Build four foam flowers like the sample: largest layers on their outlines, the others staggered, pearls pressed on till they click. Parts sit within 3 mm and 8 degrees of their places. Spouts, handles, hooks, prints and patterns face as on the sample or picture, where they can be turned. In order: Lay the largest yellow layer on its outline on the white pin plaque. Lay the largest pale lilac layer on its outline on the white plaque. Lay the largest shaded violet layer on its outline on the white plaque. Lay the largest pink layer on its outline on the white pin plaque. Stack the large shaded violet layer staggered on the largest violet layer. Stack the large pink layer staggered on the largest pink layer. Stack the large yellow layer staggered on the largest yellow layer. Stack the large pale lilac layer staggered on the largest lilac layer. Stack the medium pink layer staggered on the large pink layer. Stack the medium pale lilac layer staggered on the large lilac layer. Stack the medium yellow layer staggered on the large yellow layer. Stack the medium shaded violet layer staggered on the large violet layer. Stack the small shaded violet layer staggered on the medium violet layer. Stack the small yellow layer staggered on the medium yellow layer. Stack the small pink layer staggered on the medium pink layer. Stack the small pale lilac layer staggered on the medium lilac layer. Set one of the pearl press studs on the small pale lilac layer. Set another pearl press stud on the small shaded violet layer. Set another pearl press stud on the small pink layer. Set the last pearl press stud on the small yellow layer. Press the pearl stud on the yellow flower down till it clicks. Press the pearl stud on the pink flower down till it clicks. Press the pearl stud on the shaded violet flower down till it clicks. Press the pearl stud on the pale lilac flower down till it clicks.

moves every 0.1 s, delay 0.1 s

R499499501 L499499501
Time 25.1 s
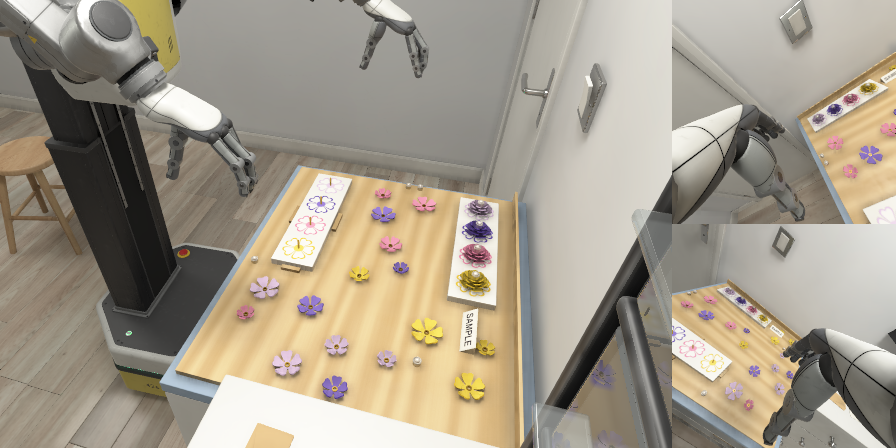C540 R451604400500600500598500479104t509490633i525612635m507613635r489613631e353502411 L529602505500600500402500521104t509510633i525388635m506387635r489387631e493572597

B499497503
B497487509
B495474519
B493462528
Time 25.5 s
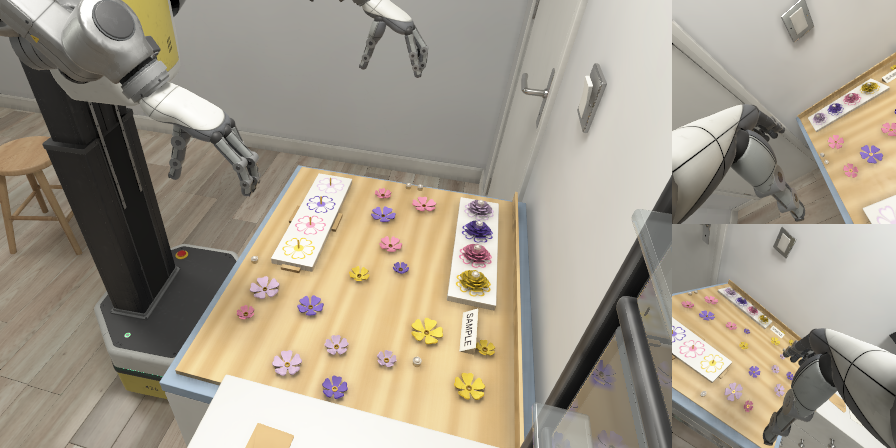C540 R453603400500600500598500481104t509490633i525612635m507613635r489613631e354502407 L528602506500600500402500519104t509510633i525388635m506387635r489387631e489572595

B491452535
L498499497 B490444540
B490438545
B490436547
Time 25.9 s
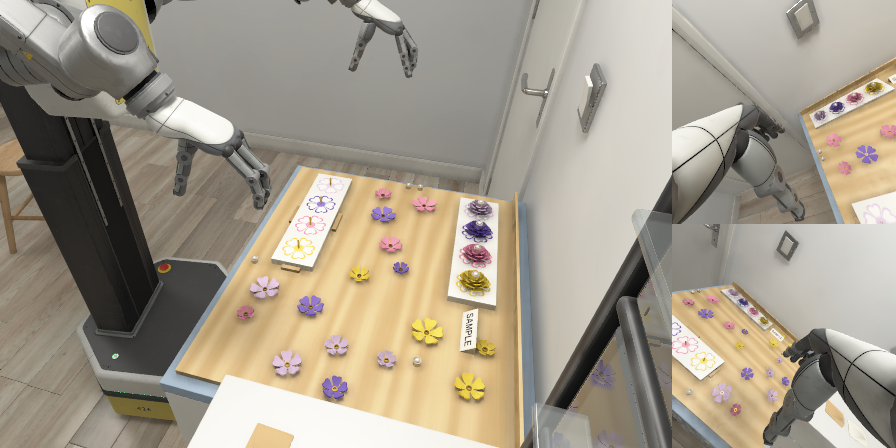C540 R458603388500600500600500492104t509490633i525612635m507613635r489613631e360502386 L521601502500600500400500508104t509510633i525388635m506387635r489387631e473572588

B489438546
B490443542
R498498503 B491449537
B493458531
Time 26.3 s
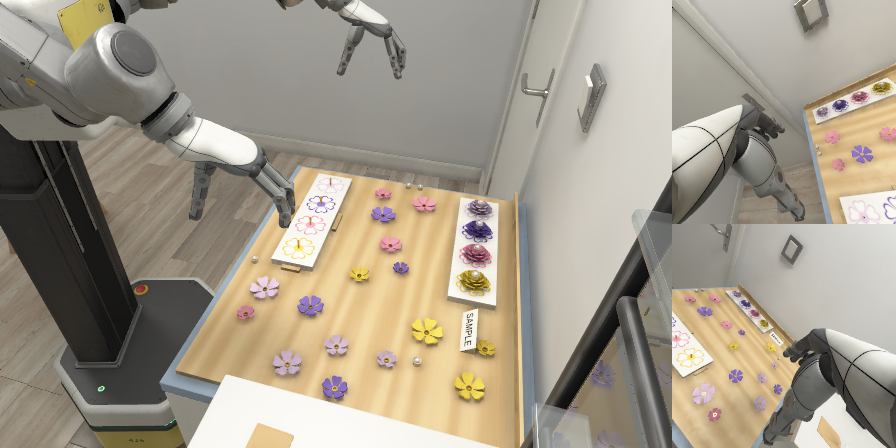C540 R466604379500600500600500503104t509490633i525612635m507613635r489613631e368502368 L516601499500600500400500497104t509510633i525388635m506387635r489387631e460572581

B494469523
B496483513
hold
hold
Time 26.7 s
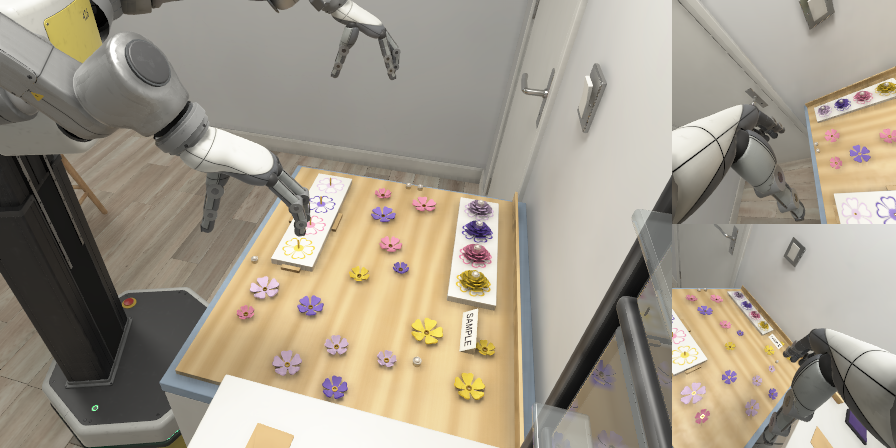C540 R470604375500600500600500509104t509490633i525612635m507613635r489613631e374502356 L513602497500600500400500491104t509510633i525388635m506387635r489387631e451572576

hold
hold
hold
hold
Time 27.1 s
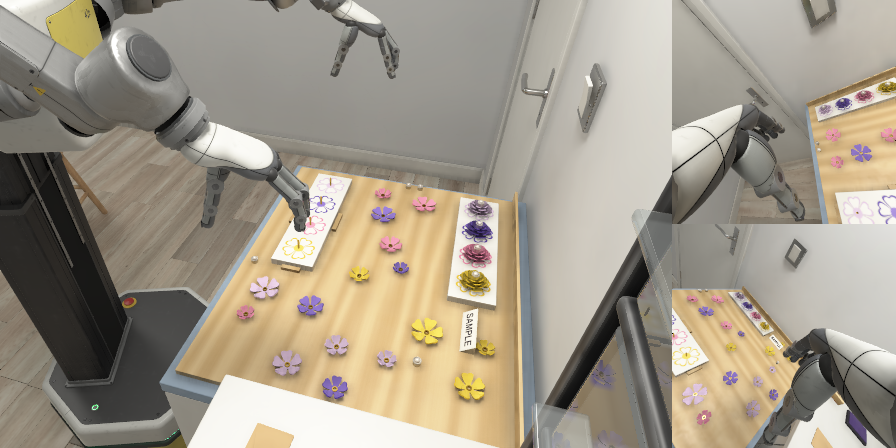C540 R470603376500600500600500509104t509490633i525612635m507613635r489613631e374502357 L513602498500600500400500491104t509510633i525388635m506387635r489387631e451572575

hold
hold
hold
hold
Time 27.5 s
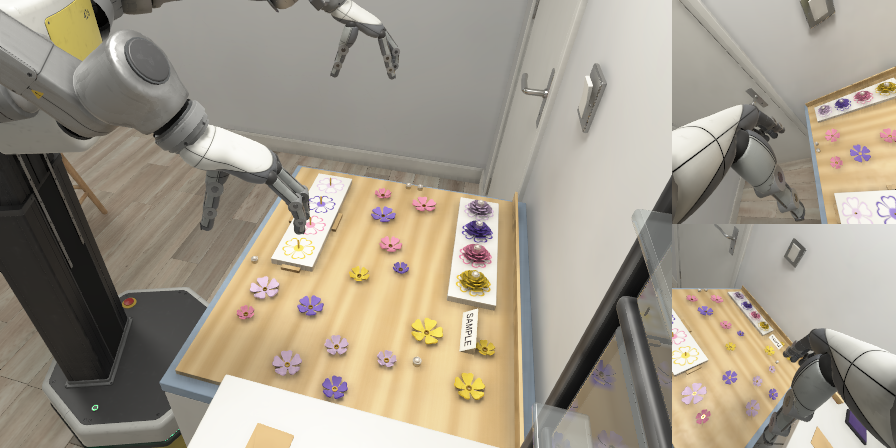C540 R470603375500600500600500509104t509490633i525612635m507613635r489613631e374502356 L513602498500600500400500491104t509510633i525388635m506387635r489387631e451572575

hold
Rr500499500
Rr499481501
Rr499449488
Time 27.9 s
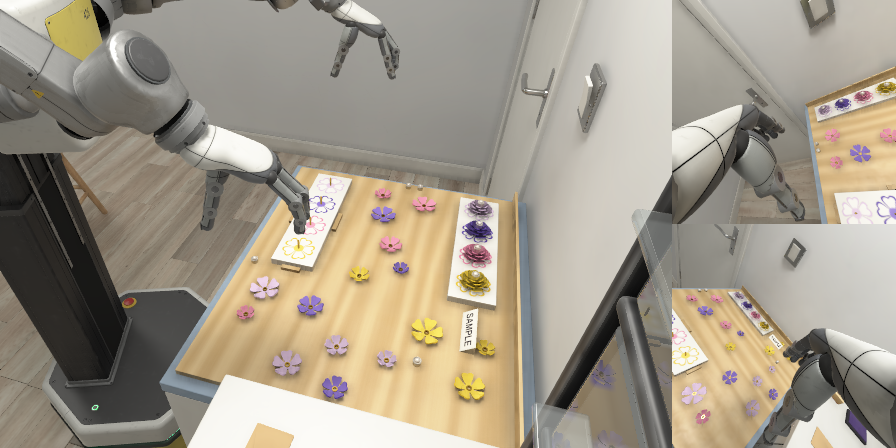C540 R470604375500600500600500509104t509490633i525612635m507613635r488607632e374502356 L513602498500600500400500491104t509510633i525388635m506387635r489387631e451572575

Ri501500500r500435456
Rr501456447
Rr502485461
hold
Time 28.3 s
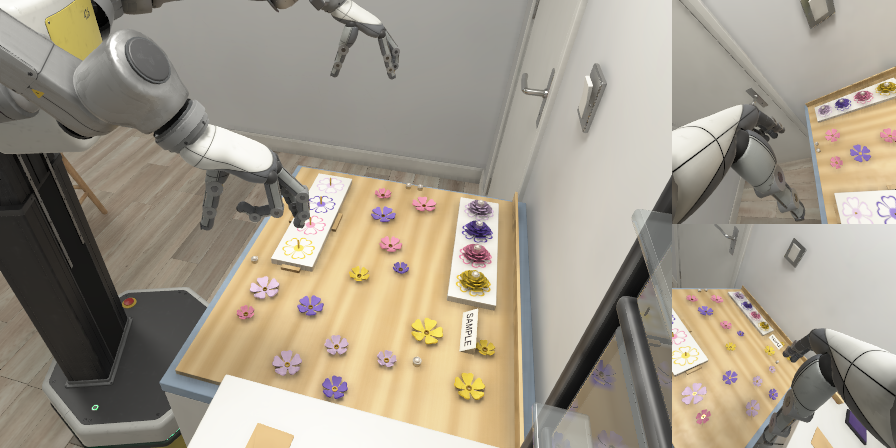C540 R470603375500600500600500509104t509490633i526612635m507613635r488543583e374502356 L513602498500600500400500491104t509510633i525388635m506387635r489387631e451572575

Rr501500493
Rr500501495 L498499502
L496497510
L493496520
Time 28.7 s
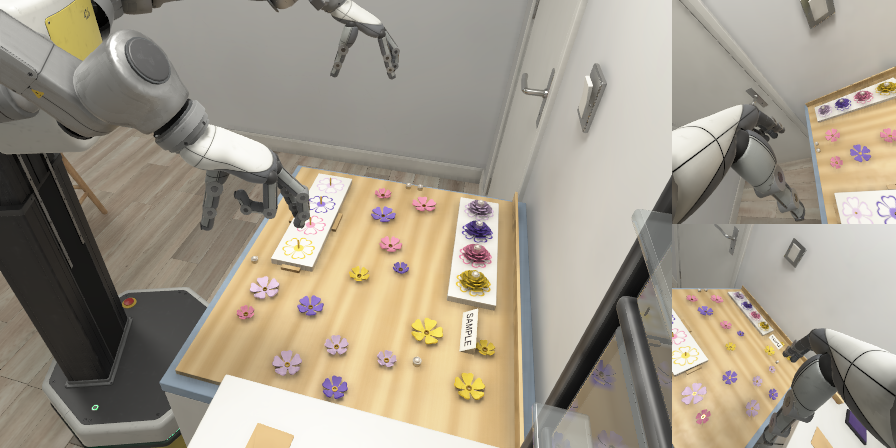C540 R470604375500600500600500509104t509490633i526612635m507613635r490543572e374502356 L513601499500600500400500491104t509510633i525388635m506387635r489387631e451572576

L490494532
L488492541
L486490547
L485490550
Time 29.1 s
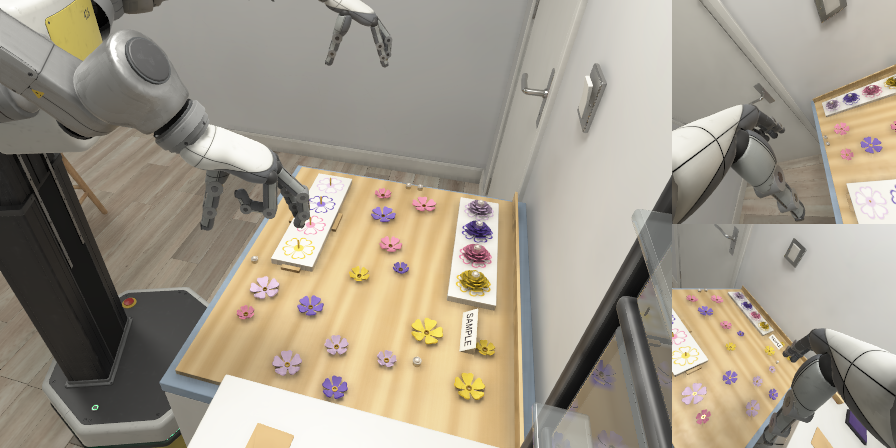C540 R470603375500600500600500509104t509490633i526612635m507613635r489543571e374502356 L508599514500600500400500491104t509510633i525388635m506387635r489387631e443572589

L485490548e472493536
L486491545e471493535
L488493538e475494527
L491494529
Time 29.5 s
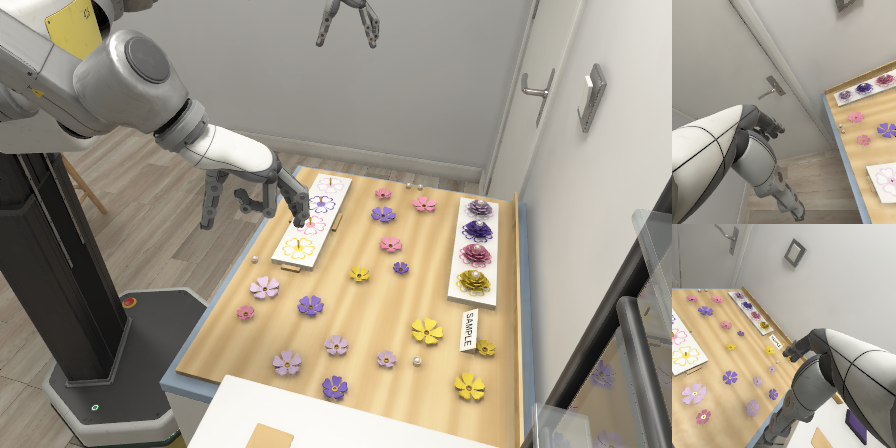C540 R470603375500600500600500509104t509490633i526612635m507613635r489543571e374502357 L503595532500600500400500491104t509510633i525388635m506387635r489387631e431570604

L495496516
L498498506
hold
hold
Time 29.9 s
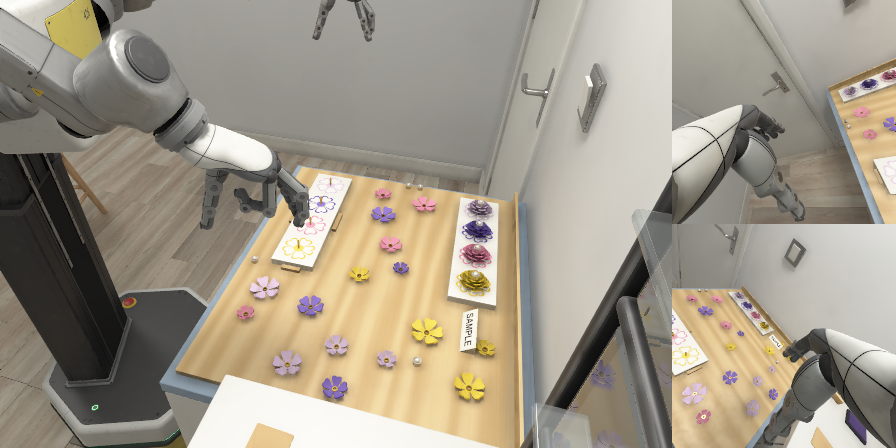C540 R470603375500600500600500509104t509490633i526612635m507613635r489543571e374502357 L502595536500600500400500491104t509510633i525388635m506387635r489387631e429569606

hold
hold
L498499501
L497499501
hold
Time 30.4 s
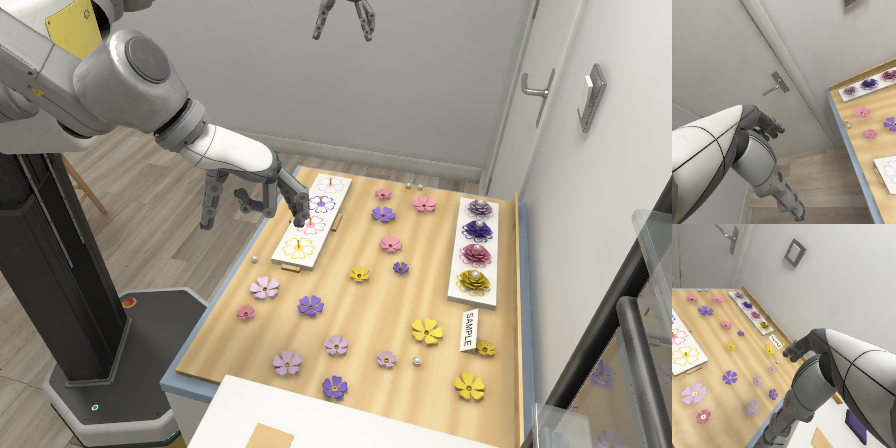C540 R470603375500600500600500509104t509490633i526612635m507613635r489543571e374502357 L502594536500600500400500491104t509510633i525388635m506387635r489387631e429569606

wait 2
R499499500
R501498497500500499500
R506497491500500497500e501509489
R512495484500501496500e500516481
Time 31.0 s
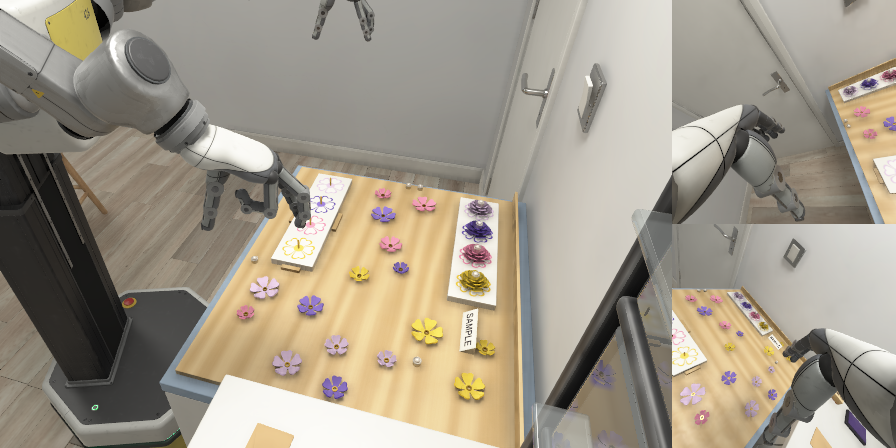C540 R471603375501600500600499509104t509490633i526612635m507613635r489543571e374502357 L502594537500600500400500491104t509510633i525388635m506387635r489387631e428569606

R518495477500501494500e500523475 L499499500
R523496470500501493500e501530470
R527499465500502493500e503538466
R530503463500502493500e506546463
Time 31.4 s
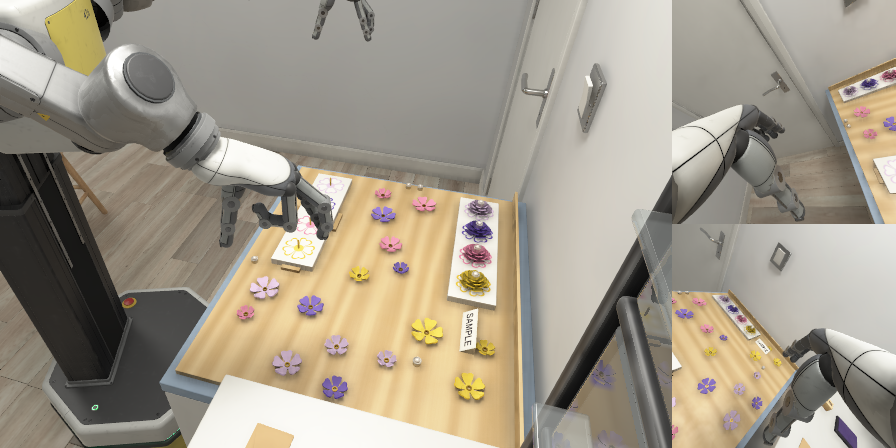C540 R480602364509600501599491507104t509490633i526612635m507613635r489543571e373510348 L502594537500600500400500491104t509510633i525388635m506387635r489387631e428569606

R533509463500501494500e511553462
R535516465500500495500e517559464
R537524470e524565468
R540532479500498498500
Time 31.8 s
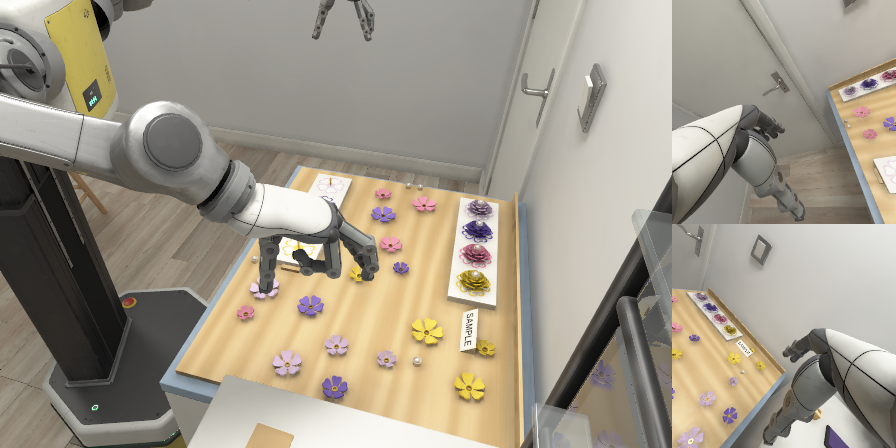C540 R496608348516599502599484506104t509490633i526612635m507613635r489543571e379536331 L502594536500600500400500491104t509510633i525388635m506387635r489387631e428569606

R543538490500496500500
R544542502500494502500e547564491
R545543515499492503500e552559500
R545542527499490503500e557552509
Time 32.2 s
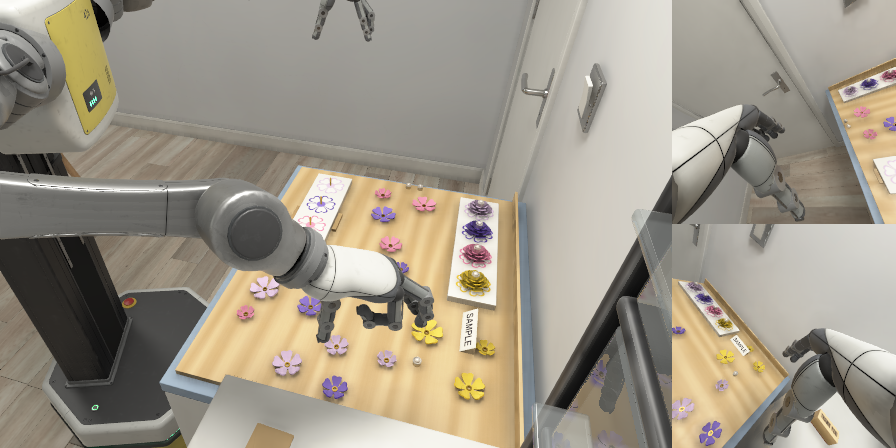C540 R512623346514599504598486513104t509490633i526612635m507613635r489543571e392556326 L502594536500600500400500491104t509510633i525388635m506387635r489387631e428569606

R542540536498488504500
R539535543498487504500
R534530548498487504500e551534525
R530524548497487503500e549525528
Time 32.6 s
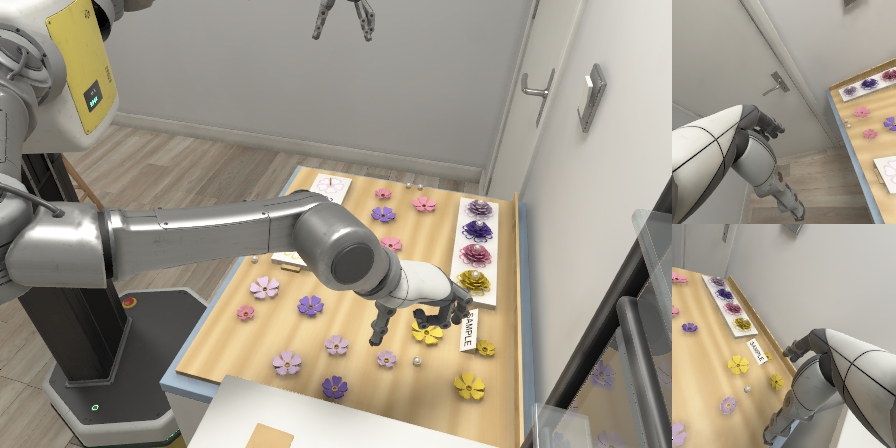C540 R529640360506600504595493530104t509490633i526612635m507613635r489543571e413575331 L502594536500600500400500491104t509510633i525388635m506387635r489387631e428569607

R524518545497488502500e541519527
R519513540498489502500e533514525
R513510533498491502500
R509505523498494501500
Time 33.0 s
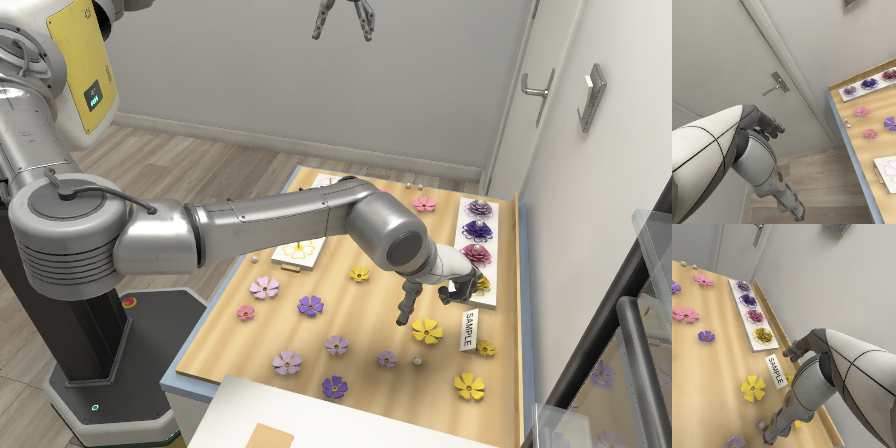C540 R538648378501600502589498545104t509490633i526612635m507613635r489543571e430583341 L502595537500600500400500491104t509510633i525388635m506387635r489387631e428568607

R504502513499497500500
hold
hold
R498498500
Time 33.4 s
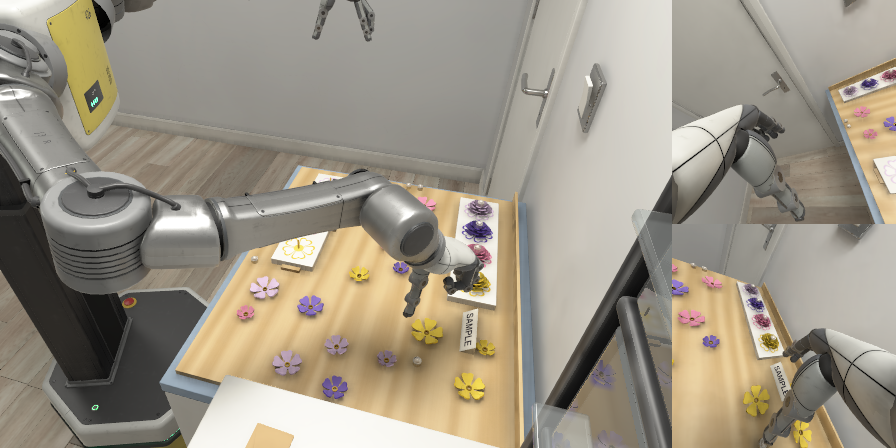C540 R540649382501600500587499549104t509490633i526612635m507613635r489543571e434585345 L502594536500600500400500491104t509510633i525388635m506387635r489387631e428569606

hold
R499500501t501504501i500497501m500498500
R499504501t501508501i500494501m500494500
R499508500t502510500i500491500m500491500
R499510500t502510500i500490499m500490500
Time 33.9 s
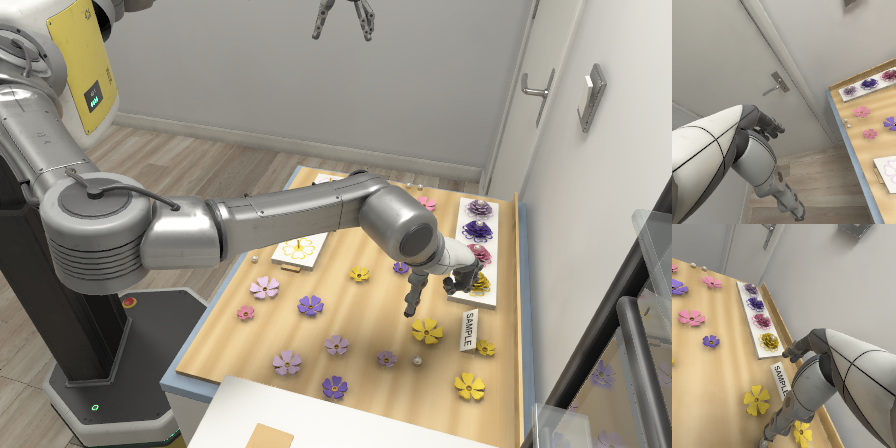C540 R540650382501600500587499549095t510496634i526607636m506608635r489543571e435586346 L502594537500600500400500491104t509510633i525388635m506387635r489387631e428569606

R499511501t502510500i500491499m500490500
R498512501t501505500i500491500m500490500
R498514501t501504500i500495500m500495500
R498515501t501504500i500496500m500495500
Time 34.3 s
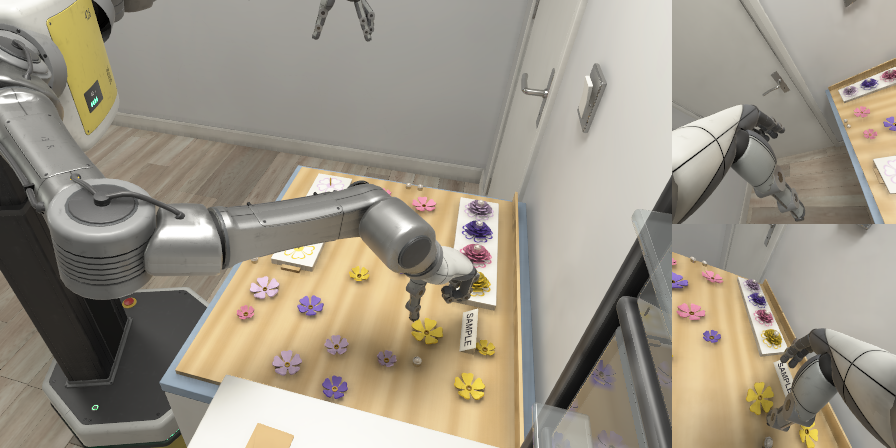C540 R540655382501600501587499549074t511506634i526596635m506597635r489543571e435588346 L502594536500600500400500491104t509510633i525388635m506387635r489387631e428569606

R499515501t500508500i500496500m500496500
R499514500t500499500i500499500m501500500
R499513501t500499500m500499500
R498511501t500499500i500501500m500499500
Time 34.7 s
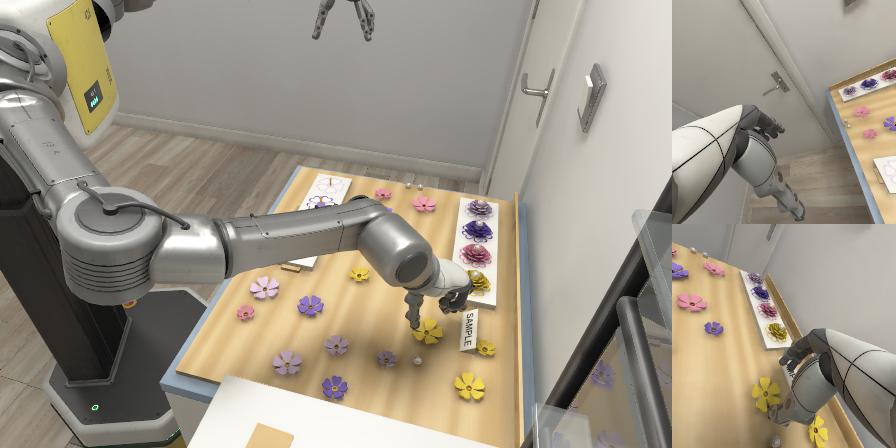C540 R540661382501600500587499549064t512512634i526591635m507592635r489543571e435591347 L502594536500600500400500491104t509510633i525388635m506387635r489387631e428569606

R499508501
R499507500
R499506501i500499500
hold
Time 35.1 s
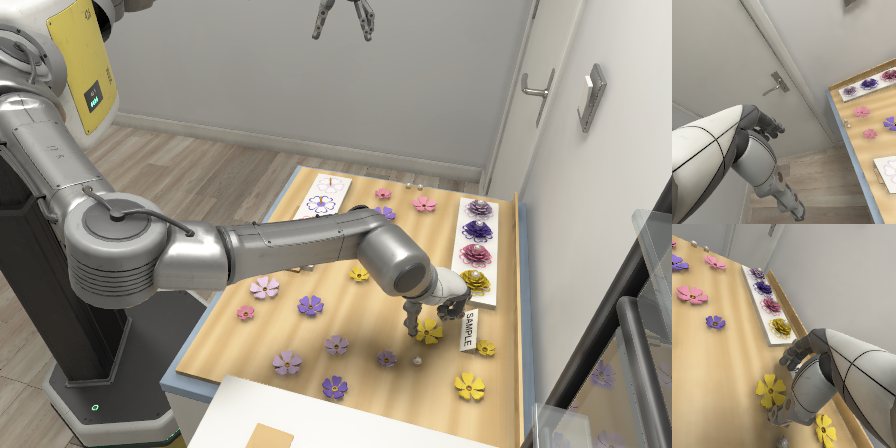C540 R540666382501600501587499549065t512510634i526592635m507591635r489543571e435594348 L502594536500600500400500491104t509510633i525388635m506387635r489387631e428569606

hold
hold
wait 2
R498498501
R497497501
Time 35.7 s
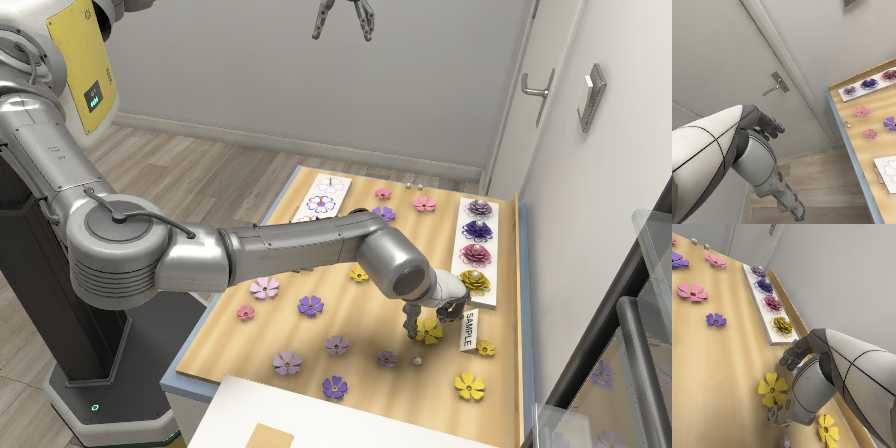C540 R540667382501600500587499549064t512510634i526591635m507591635r489543571e435595348 L502594536500600500400500491104t509510633i525388635m506387635r489387631e428569606

hold
hold
hold
R499503500
R498506499
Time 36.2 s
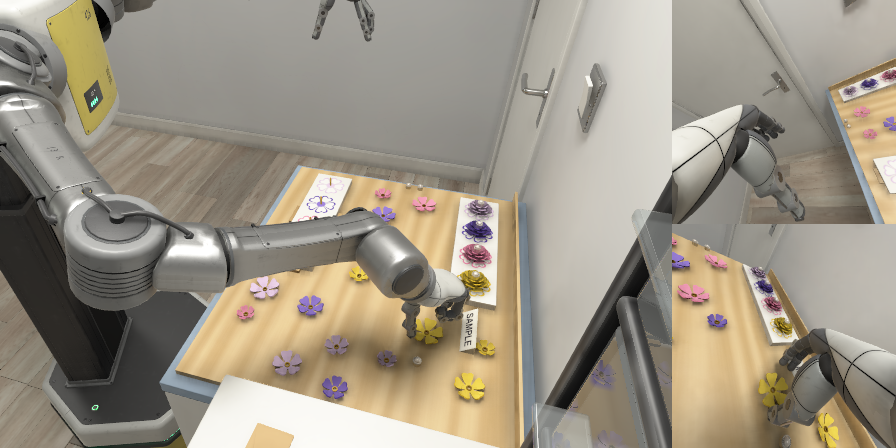C540 R540666382501600500587499549064t512510634i526591635m507591635r489543571e435594348 L502594536500600500400500491104t509510633i525388635m506387635r489387631e428569606

R498510499
R499510500t500502500i500498500m500498500
R499508501t501505500i500495500m500495500
R499503500i500495500m500495500
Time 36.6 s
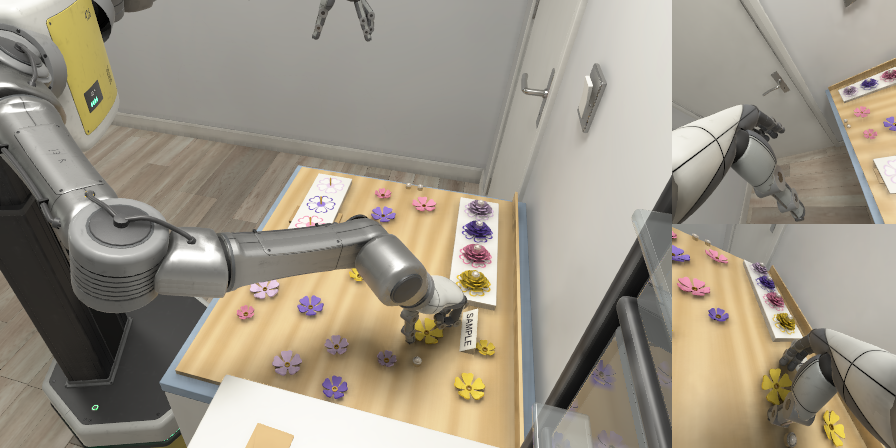C540 R540671382501600501587499549062t512512634i526590635m507590635r489543571e435597349 L502594536500600500400500491104t509510633i525388635m506387635r489387631e428569606

R498501500t501504500i500495500m500495500
Rt501504500i500495500m500495500
R499501501t501504500i500495500m500495500
Rt500499500i500501500m500498500
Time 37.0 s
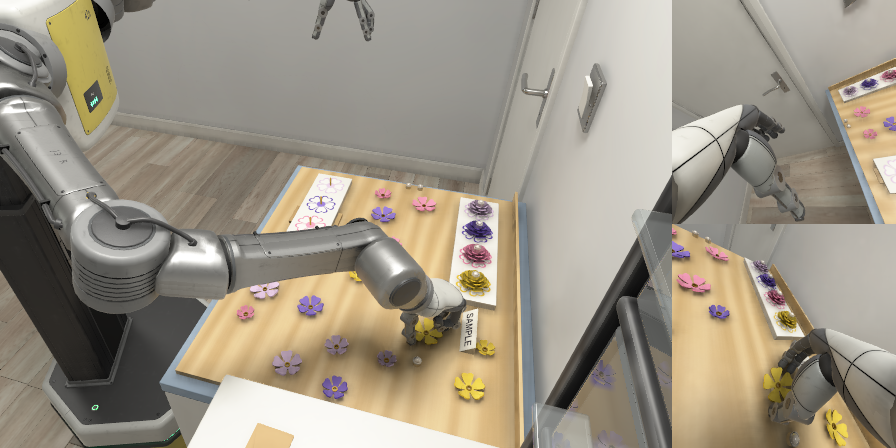C540 R540671382501600500587499549053t513514634i526584635m507584635r489543571e435597349 L502594537500600500400500491104t509510633i525388635m506387635r489387631e428569606

Rt500502500i500501500r500500499
Rt500503500m500500499r500500498
R498499501i500498500e502497502
R498492501r500500498
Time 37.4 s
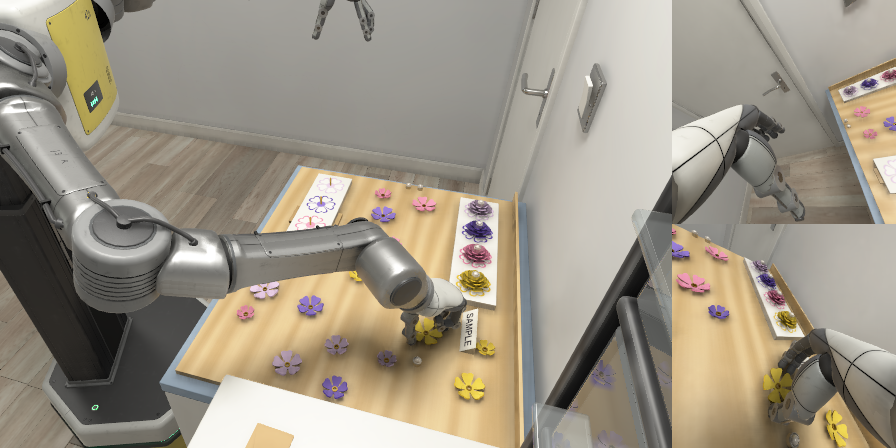C540 R540671382501600500587499549054t513514634i526584635m507583635r489543570e436597349 L502594537500600500400500491104t509510633i525388635m506387635r489387631e428569606

R497482502t500503500m500499500
R491473507500501499500
R482470515500502500500t500503500
R474476521500503500500
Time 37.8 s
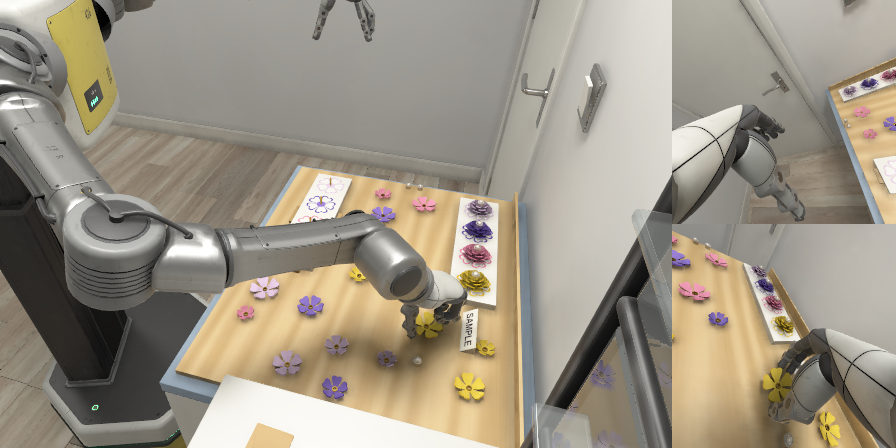C540 R539666383501600500587499548053t513515634i526583635m507583635r490544568e434593347 L502595536500600500400500491104t509510633i525388635m506387635r489387631e428568606

R470484526501503500500
R466493529501502500500
R464497532500502501500
R461499534500503501500
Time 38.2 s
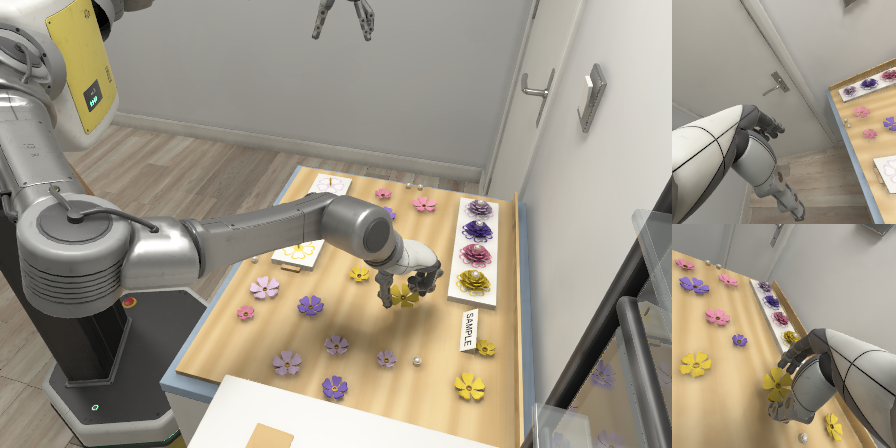C540 R527658393502600500589498545052t513515634i526583635m507583635r490543568e427590341 L502594537500600500400500491104t509510633i525388635m506387635r489387631e428568607

R458499537501503500500
R457500537501503500500
R457500537500503501500
R457500537500503501500
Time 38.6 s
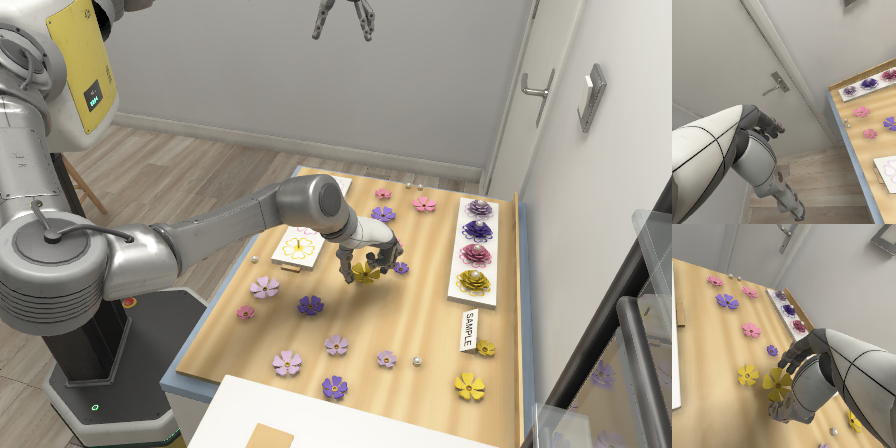C540 R511658407502600500591498541052t513515634i526583635m507583635r490543568e421593338 L502594537500600500400500491104t509510633i525388635m506387635r489387631e428568606

R458500537500503501500
R460500535500503500500
R463499533500502500500e504515507
R465500530501502501500
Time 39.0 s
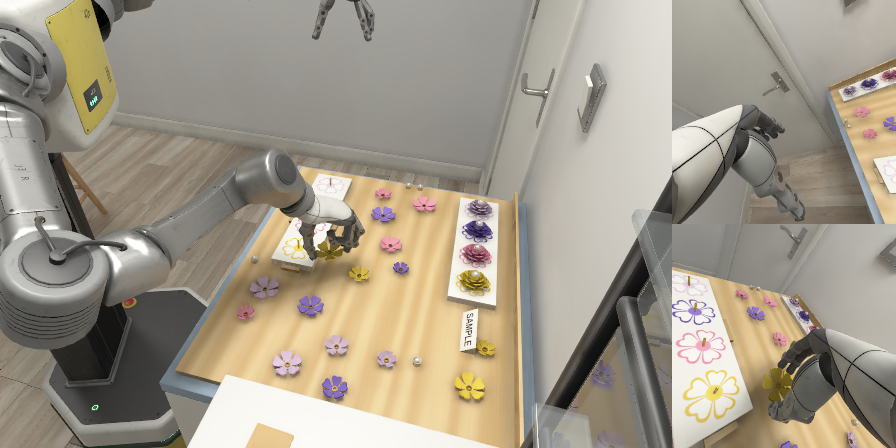C540 R494658422502600500593498536052t513515634i526583635m507583635r490543568e420601338 L502594537500600500400500491104t509510633i525388635m506387635r489387631e428568606

R469500527500502501500
R476503520500502501500
R485504513
R492503507i500498500
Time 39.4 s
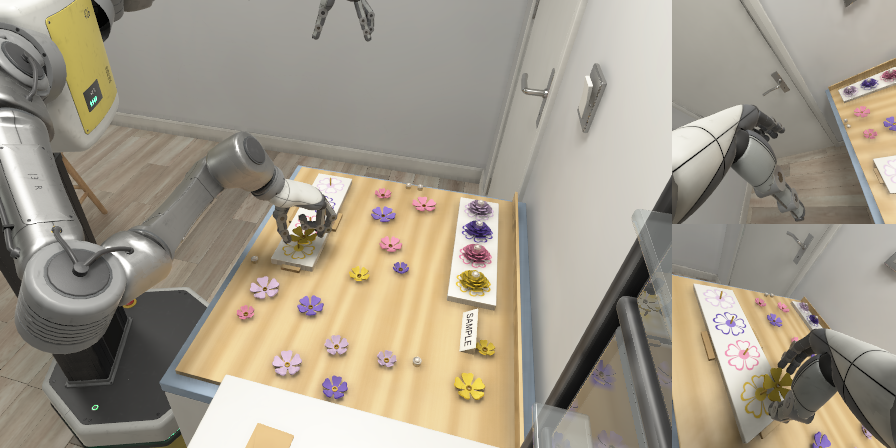C540 R482659432501600500594498534052t513515634i526583635m507583635r490543568e421607342 L502594537500600500400500491104t509510633i525388635m506387635r489387631e428568606

hold
Rm500498500
hold
Rt500503500
